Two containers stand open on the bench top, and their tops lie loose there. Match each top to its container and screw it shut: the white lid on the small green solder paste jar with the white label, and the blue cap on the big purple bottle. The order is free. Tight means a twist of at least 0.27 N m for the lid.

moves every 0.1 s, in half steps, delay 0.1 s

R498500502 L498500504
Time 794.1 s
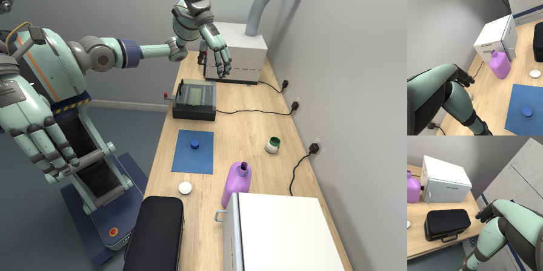C548 R431574307500600500568500427096t515488623i521606624m504606625r487607622e354545272 L508582407501600501431500573096t515512623i521394624m504394625r487393622e466596474

hold
R498498502 Li501500500r500511501
Li502500500m501500500r500542494
L496498502m502500500r502564467
Li502500500r503553448
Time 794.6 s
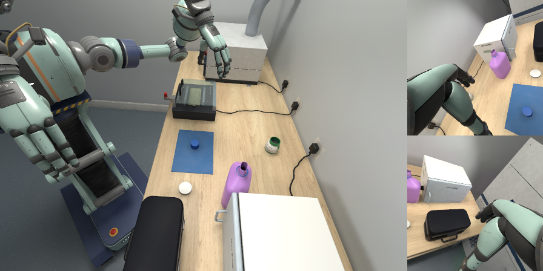C548 R431574307500600500568500427096t515488623i521606624m504606625r487607622e354546272 L508582407501600501431500573096t515512623i523395624m505394625r488435615e466596474

Lr503526454
Lr501503475
Lr500500492
Lr500500496
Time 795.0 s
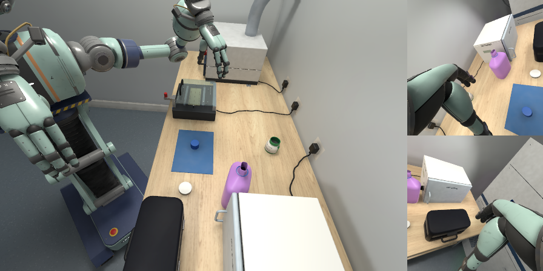C548 R431574307500600500568500427096t515488623i521606624m504606625r487607622e354546272 L508582407501600501431500573096t515512623i524395624m506394625r490460568e466596474

Lr500500498
L500502502498498500500
L504506500498496502500
L510510500496496504500e504490498
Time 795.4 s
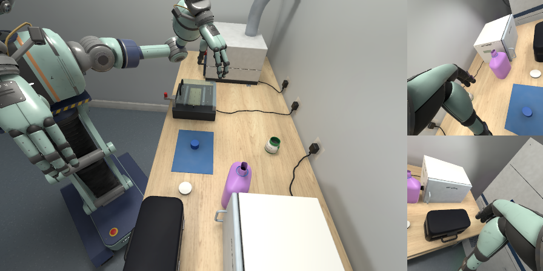C548 R431574307500600500568500427096t515488623i521606624m504606625r487607622e354546272 L508582407500600500431500572096t515512623i524395624m506394625r490460566e466597474

L514514498496494506500e508496492
L518520496494490508500e508502490
L522526492494488510500e510506486
L524532488492488510500e510506484
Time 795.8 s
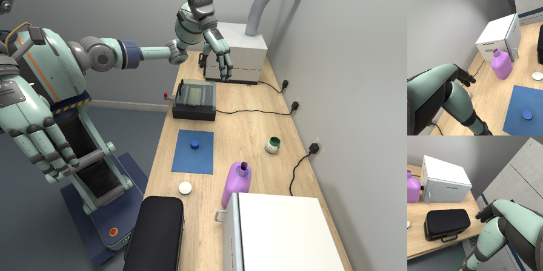C548 R431574307500600500568500427096t515488623i521606624m504606625r487607622e354545272 L512586406495600497427499568096t515512623i524395624m506394625r490460566e467600472

L526536484492488510500e512510480
L528540478492486512500e512510480
L530544472492486514500e518510470
L530546464494486514500e520512464
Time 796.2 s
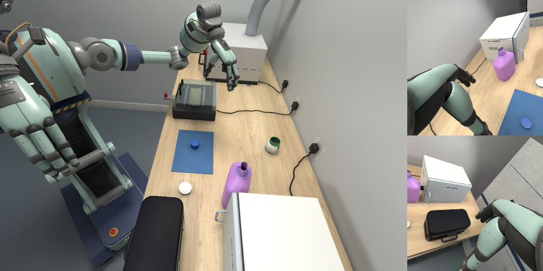C548 R431574307500600500568500427096t515488623i521606624m504606625r487607622e354546272 L518594401487599491420495560096t515512623i524395624m506394625r490460566e469606467

L530548456494486512500e522512458
L528548448496486512500e524514452
L526548440496488512500e528514442
L524546432498490510500e530510436
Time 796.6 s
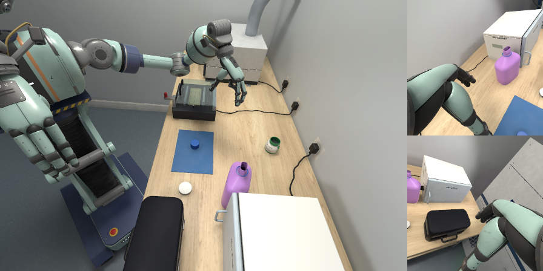C548 R431574307500600500568500427096t515488623i521606624m504606625r487607622e354546272 L525606389478596485415488551096t515512623i524395624m506394625r490460566e473610458

L522542424500490508500
L518538418502490506500
L514532414502490504500e530506416
L510526412504492502500e528500414
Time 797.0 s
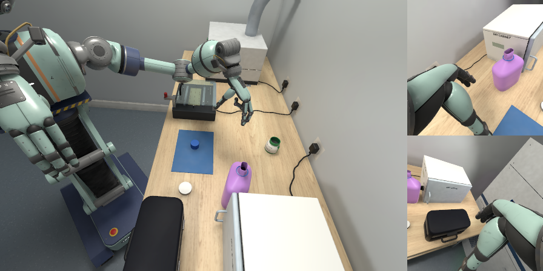C548 R431574307500600500568500427096t515488623i521606624m504606625r487607622e354546272 L530613375474595485413483546096t515512623i524395624m506394625r490460566e478611446

L508518412506492498500e526494412
L506512412506494494500e524488412
L504508414506494492500e522482414
L502500422508494492500e518478418
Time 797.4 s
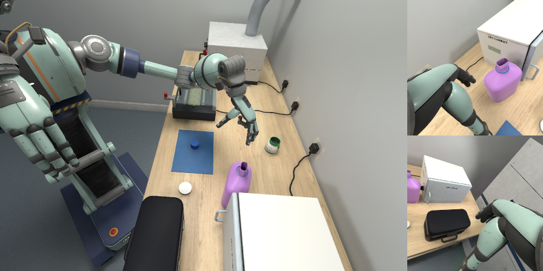C548 R431574307500600500568500427096t515488623i521606624m504606625r487607622e354545272 L532617354477597489410483540096t515512623i524395624m506394625r490460566e482608432

L502494426508494490500e516474418
L502490432508496488500e512472426
L502486440508496486500e510472426
L502482448506496484500e508470434
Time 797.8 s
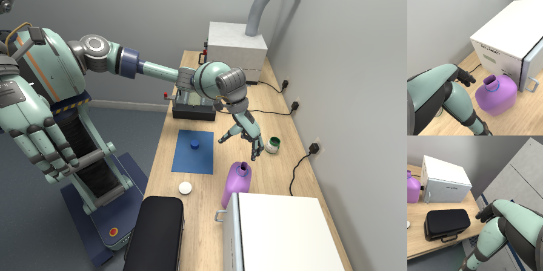C548 R431574307500600500568500427096t515488623i521606624m504606625r487607622e354546272 L534616341483598494408487536096t515512623i524395624m506394625r490460566e485602420

L502480454506496484500e504474438
L502480462506496486500e502474444
L500482468504496488500e502474448
L500482474504496490500e500476454
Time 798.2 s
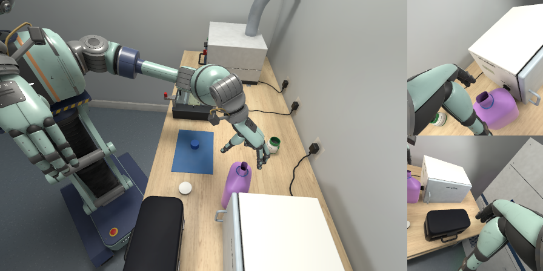C548 R431574307500600500568500427096t515488623i521606624m504606625r487607622e354546272 L535612332495600498405496532096t515512623i524395624m506394625r490460566e486596413

L500484480502498492500e498484460
L500490488502498494500e498488464
L500494496
L498496500500500498500
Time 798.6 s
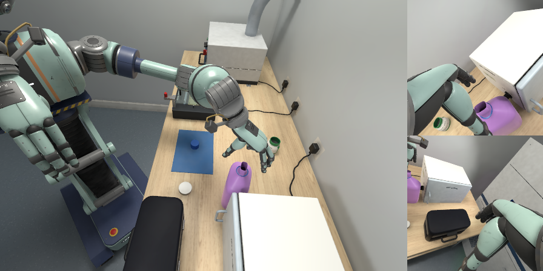C548 R431574307500600500568500427096t515488623i521606624m504606625r487607622e354546272 L536610328499600500405499530096t515512623i524395624m506394625r490460566e486593410

hold
L496498502
hold
hold
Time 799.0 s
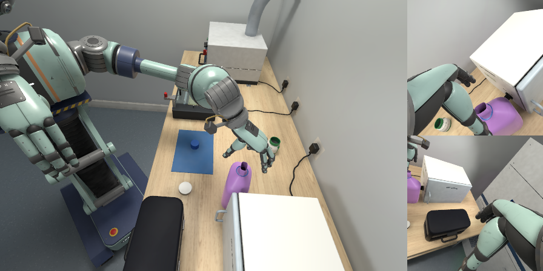C548 R431574307500600500568500427096t515488623i521606624m504606625r487607622e354546272 L536610328500600500405500530096t515512623i524395624m506394625r490460566e486593410

hold
L496498504
L494496506
hold
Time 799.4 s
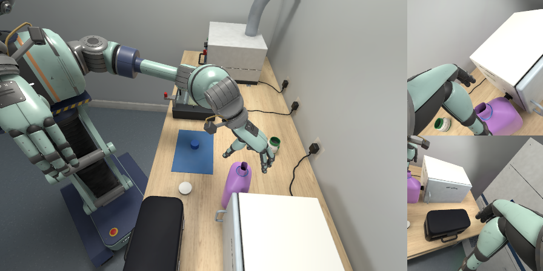C548 R431574307500600500568500427096t515488623i521606624m504606625r487607622e354546272 L536610328500600500405500530096t515512623i524395624m506394625r490460566e486593410

hold
hold
L508510508t500497501i500506501m500503500
L516522514t500494501i500510501m500507500
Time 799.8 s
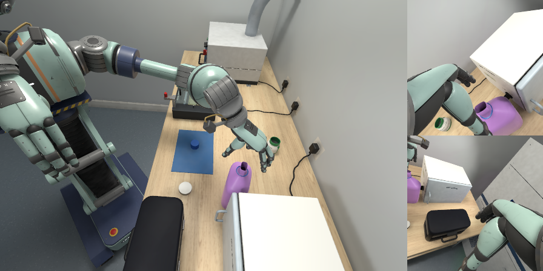C548 R431574307500600500568500427096t515488623i521606624m504606625r487607622e354546272 L536610329500600500405500531096t515512623i524395624m506394625r490460566e486593410

L514536514t500491501i500512501m500510500
L506542508t500489501i500511500m500511500
L500540502t500489500i500510500m500511500
L498532502t500489500i500511500m500511500
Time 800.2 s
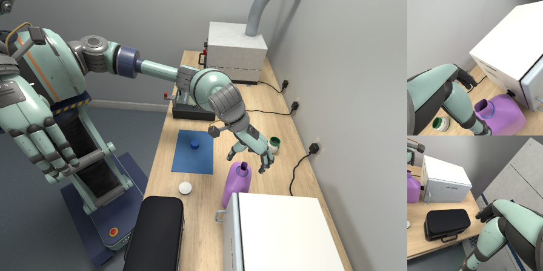C548 R431574307500600500568500427096t515488623i521606624m504606625r487607622e354546272 L539618330500600500405500531079t515501625i524409626m506405625r490460566e485597413

L496524502t500489500i500511500m500511500
L496518502t500489500i500510500m500511500
L496510502t500490500i500504500m500506500
Lt500497500i500503500m500505500
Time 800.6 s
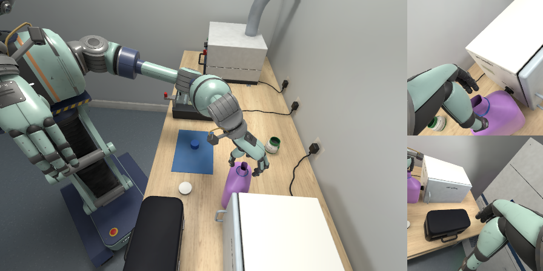C548 R431574307500600500568500427096t515488623i521606624m504606625r487607622e354546272 L539623330500600500405500531051t515487625i524423626m506420625r490460566e485599413

Lt500497500m500504500
Li500503500m500502500
Lt499500500i500502500
Lt500497500i500505500m501503500
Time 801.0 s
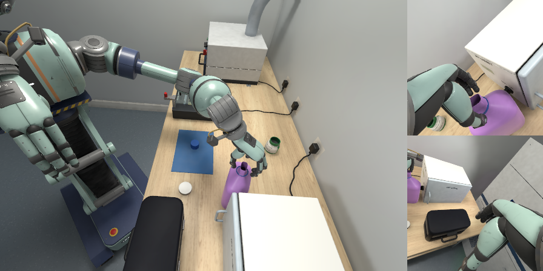C548 R431574307500600500568500427096t515488623i521606624m504606625r487607622e354546272 L539623330500600500405500531046t515484625i524424626m506423625r490460566e485599413

Lt500495500i500506500m501505500
Li500506500m500505500
Lt500495500i500506500m500505500
Lt500495500i500506500m500505500
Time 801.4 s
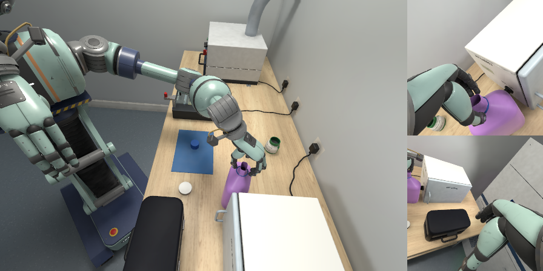C548 R431574307500600500568500427096t515488623i521606624m504606625r487607622e354546272 L539623330500600500405500531035t515480625i524432626m506428625r490460566e485599413

Lt500495500i500506500m500505500
Lt500495500i500506500m500505500
Lt500495500i500506500m500505500
Lt500495500i500506500m500505500
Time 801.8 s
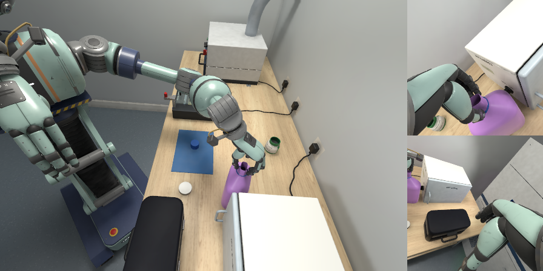C548 R431574307500600500568500427096t515488623i521606624m504606625r487607622e354546272 L539623330500600500405500531023t515474625i524439626m506434625r490460566e485599413

Lt500495500i500506500m500505500
Lt500499500i500501499m500505500
Lm500505500
Lm500505500
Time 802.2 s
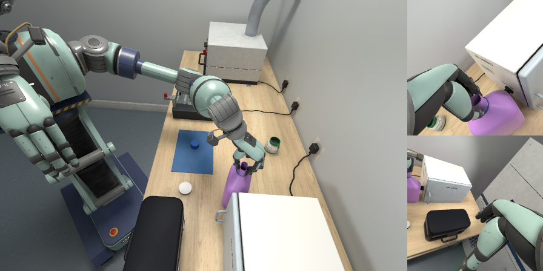C548 R431574307500600500568500427096t515488623i521606624m504606625r487607622e354546272 L539623330500600500405500531018t515473625i524440626m506440626r490460566e485599413

Lt500492498i499506499m500502499
Lt501483495i498510498m499505497r500500497
Lt502474492i497513496m499509495
Lt503473491i497514495m499511495r500500497
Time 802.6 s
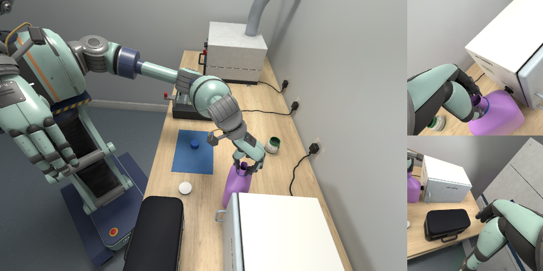C548 R431574307500600500568500427096t515488623i521606624m504606625r487607622e354546272 L539623330500600500405500531015t515471624i524441626m506440625r490460564e485599413

Lr500500497
Lt503475491r500500497
Lr500500497
Lm500511495r500500497
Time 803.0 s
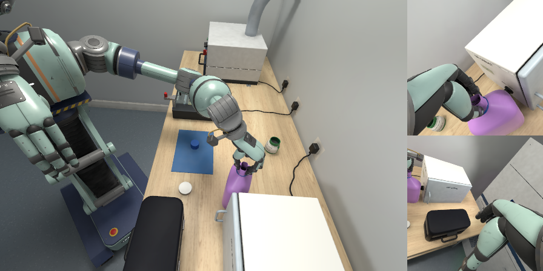C548 R431574307500600500568500427096t515488623i521606624m504606625r487607622e354546272 L539623330500600500405500531015t515470625i524441626m506440625r490460561e485599413

hold
L498498504r500499497
L496486506
L492474508
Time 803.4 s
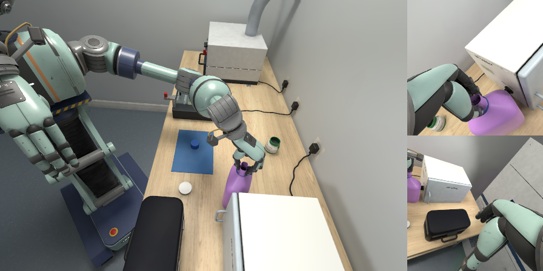C548 R431574307500600500568500427096t515488623i521606624m504606625r487607622e354546272 L538622330500600501405500531015t515470625i524441626m507440625r490459557e485599413

L484458514498502500500r500499499
L472446520
L456434530498504498500
R494500502500500498500 L442434536500506498500r500499499
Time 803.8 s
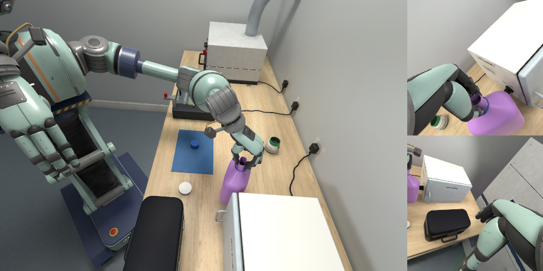C548 R431574307500600500568500427096t515488623i521606624m504606625r487607622e354546272 L535615333500600500405500532015t515470625i524441626m507440625r490458557e486597417

R484512490508500492500e472520476 L430438540500506500500e504482520
R472526478518498484500e444540454 L420440540500506502500e504482520
R460536466524498478500 L412440538500506500500e502482512
R456542460526496476500 L406442534500506500500
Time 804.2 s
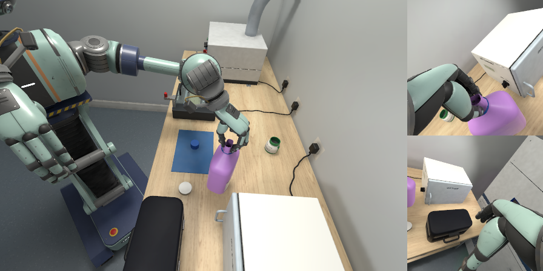C548 R428578305507599508569501428096t515488623i521606624m504606625r487607622e343551265 L520604341500600500407500536015t515470624i524441626m507440625r490457556e486593425

R456546458528496476500 L402446528502506500500e504478502
R458546462528496474500 L400450522502506502500e504458498
R458546460528498474500 L398452516500506502500e504442496
R456544462528498474500 L396452510500508500500
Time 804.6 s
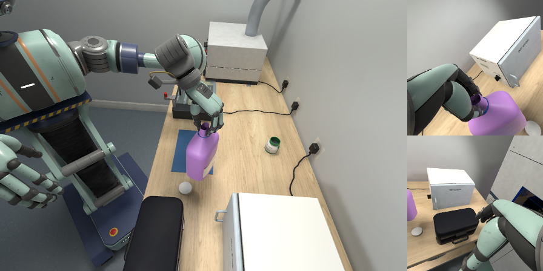C548 R421588296525593528571502430096t515488623i521606624m504606625r487607622e321568256 L501594346501600500408501540015t515470624i524441626m507440626r490457556e487584429

R456552462530496476500e438556494 L394462504502508500500m498512493e502440480
R460548462528496476500e394574508 L394462494500506502500e500424472
R462556464530496474500e398576516 L396466486500506502500e496418462
R464560468530496474500e406562524 L392470476500508502500e492422446
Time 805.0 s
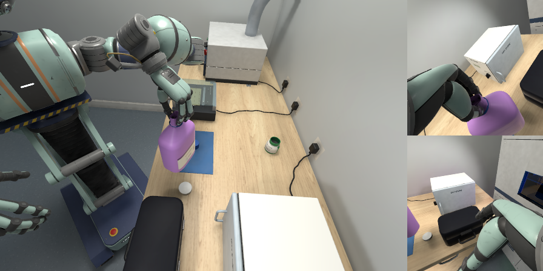C548 R412599288541577549574504432096t515488623i521606624m504606625r487607622e296583258 L477587345500600499410501545014t515470624i524441626m505441625r490457556e486570426

R470562474528496474500 L394478468502506500500m500511495e490424438
R476566480528496474500 L396484464500506500500e480420430
R482570490528496474500 L400492458500506502500e474422430
R488570498530498474500 L404500452500508502500e464422426
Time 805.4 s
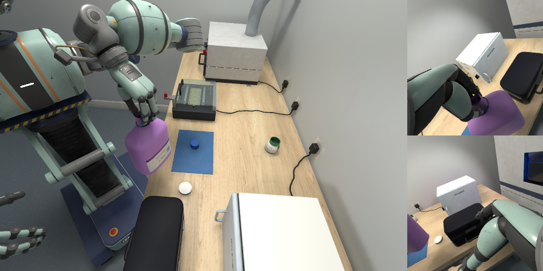C548 R408611284551560562576503435096t515488623i521606624m504606625r487607622e280591265 L458584339501600500412501548015t515470624i524441626m506440625r490457556e482552414

R496568506528498476500 L412510446e464438420
R502564512526496476500 L420518444500506500500e470468414
R508556516524496478500 L434526450500506502500e478498416
R512550516522498480500 L448532456500506502500e486514426
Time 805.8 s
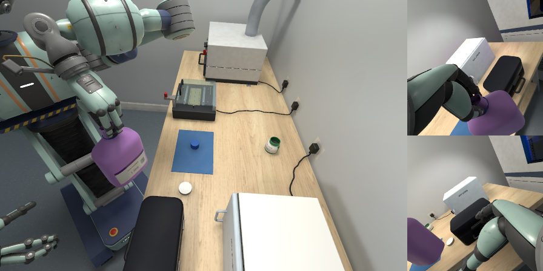C548 R408625285558534574578503438096t515488623i521606624m504606625r487607622e278600267 L439589326500600500415500552015t515470624i524441626m506440625r490457556e475542397

R512544520520498482500 L456536462e488520434
R510546522520498482500 L462540466498504500500e490526444
R508548522520498480500e526636558 L466544470498504500500e492530450
R508550522520498480500e532652584 L472550474500504502500e496534456
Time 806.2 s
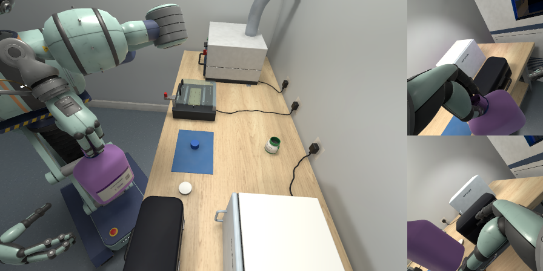C548 R411633288560518578579501439096t515488623i521606624m504606625r487607622e280622275 L433597318500600500416500554015t515470624i524441626m506440625r490457556e471545385

R508550520520498482500e542654606 L478554478500504502500e500538462
R506544514518500486500e546626600 L484554486500504500500e502540472
R502524508e536570558 L488548494498504500500e504538480
L492540498e506532488
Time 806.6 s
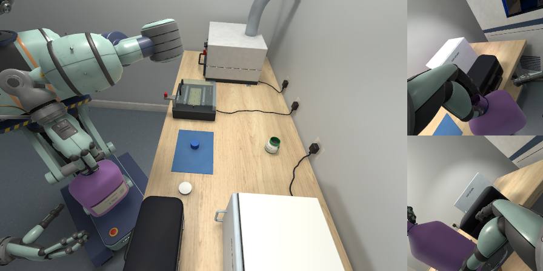C548 R413642291561500580580500439096t515488623i521606624m504606625r487607622e285645294 L429609314500600500418500557015t515470624i524441626m506440625r490457556e471551378

L494534500e506530490
L496524500e504524492
L496510500
hold
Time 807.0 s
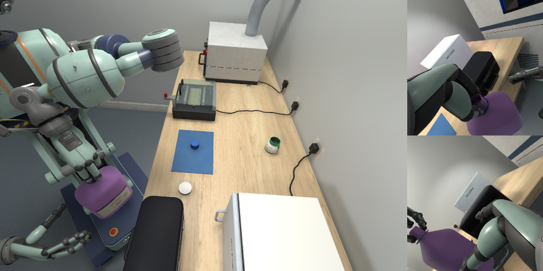C548 R413642291561500580580500439096t515488623i521606624m504606625r487607622e285645294 L429616313500600500418500557015t515470624i524441626m506440625r490457556e471554377

hold
hold
hold
hold
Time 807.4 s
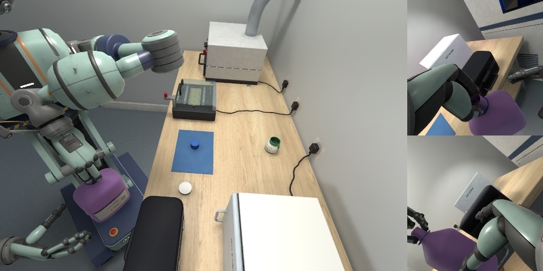C548 R413642291561500580580500439096t515488623i521606624m504606625r487607622e285645294 L428616313500600500418500557015t515470624i524441626m506440625r490457556e471554377

R496498504 Lt502476491i498515494m500512494
hold
hold
hold
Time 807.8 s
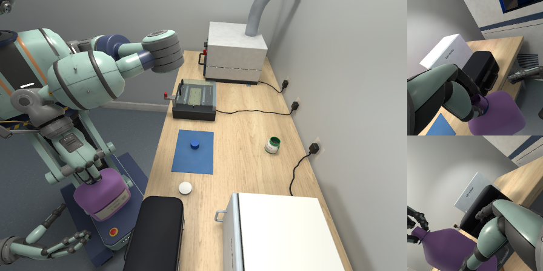C548 R413642291561500580580500439096t515488623i521606624m504606625r487607622e285645294 L429616313500600500418500557014t514470624i525442626m507440625r490457556e471554377

R494496522500504500500t500501500i500499500r500499500e508508508 Lt504475491i497513495
R494492540500508500500t500506502i500497501m500498500e500514520
R506492556500508500500t500501500i500499500m500499500e510522524
R520494558500506500500m500499500e524522512
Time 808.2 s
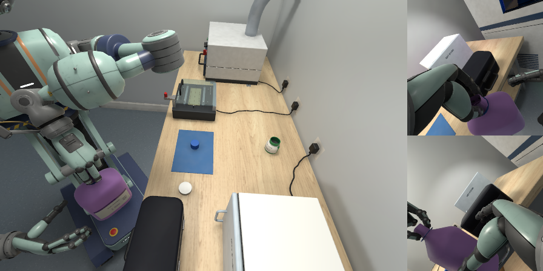C548 R413641298564500577577500436096t515491624i521604625m504605625r488606622e283647298 L429616313500600500418500557014t514470624i525442626m507440625r490457556e471554377

R532498558e536514494
R538498552e544508482
R534498544e544504480
R526498536e538504482
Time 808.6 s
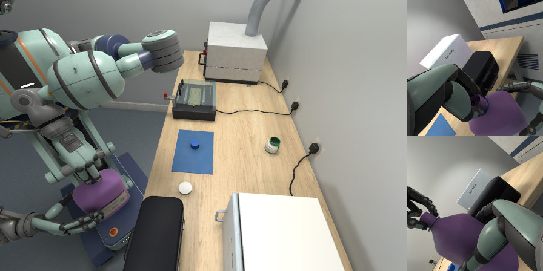C548 R421641308565500576576500435096t515489623i521604624m504605625r488606622e288648296 L429616313500600500418500557014t514470624i525442626m507440625r490457556e471554377

R514498522e528504488
Re520504496 Lt505475491
hold
hold
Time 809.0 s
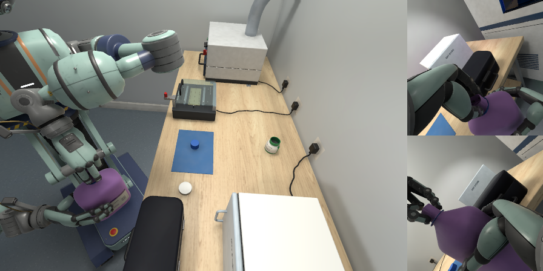C548 R423641311564500576576500436096t515489623i521604624m504605625r488606622e290648295 L429616313500600500418500557014t514470624i525442626m507440625r490457556e471554377

Rt500506501i500495501m500498500r500498500
Rt500509501i500492501m500495500r500495500
Rt500509501i500492501m500495500
Rt500506500i500494500m500495500r500495500
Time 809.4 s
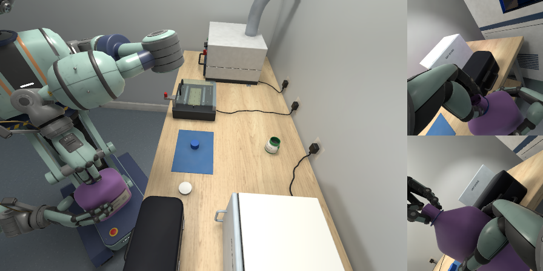C548 R423642311564500576576500436089t515496624i521598625m504602625r488602622e290648295 L429616313500600500418500557014t515470624i525442626m507440625r490457556e471554377

Rt500506500i500495500m500495500r500495500
Rt500505500i500501500m500495500r500495500
Rt500507500i500501500m500495500r500495500
Rt500502500m500495500r500495500
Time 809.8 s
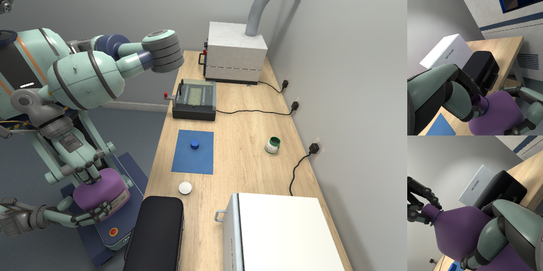C548 R423642311564500576576500436078t515503624i521595625m504596625r488596622e290648295 L429616313500600500418500557014t515470624i525442626m507440625r490457556e471554377

Rt500501500m500499500r500495500
Rt500518500i500490501m500496500
Rt502538495i499480501m500491500r500496500
Rt503550488i499472499m500485499r500492500
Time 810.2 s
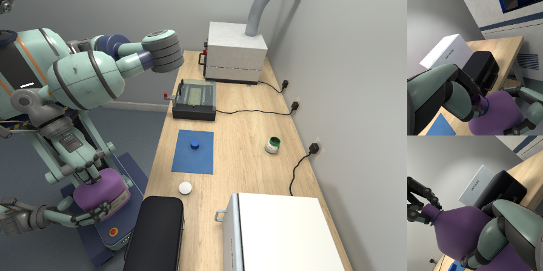C548 R423641311564500576576500436073t515505624i521594626m504594625r488593621e290648295 L429616313500600500418500557014t515470624i525442626m507440625r490457556e471554377

Rt504547488 Lt505475492i496514495
Rt504547487i499471498m500484498r500491500
Rr501491500
hold
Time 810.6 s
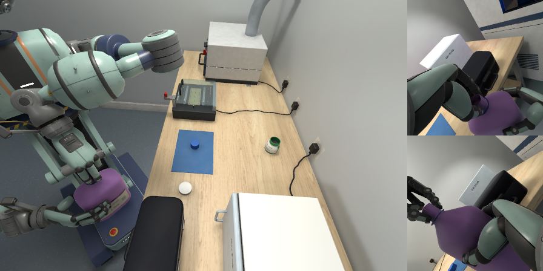C548 R423641311564500577577500436069t515508625i520592626m504593625r487593621e290648295 L429616313500600500418500557014t515470625i524442626m507440625r490457556e471554377

Rr501491500
L496498504t504482494i498511496m499510495
Lt501494499i499504499m500503499
L498496502t500501500i500499500m500499500
